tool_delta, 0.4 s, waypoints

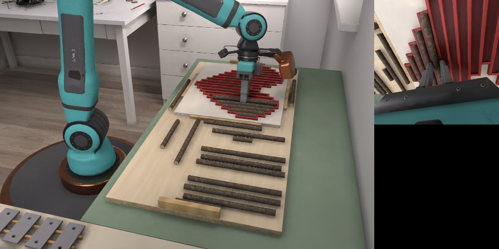R 171 555 1060, -6 98 -19, 28 20 94, 19. Camera 603, -1 52 85, 100 2 0

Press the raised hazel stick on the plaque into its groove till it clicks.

R500500485499499500499
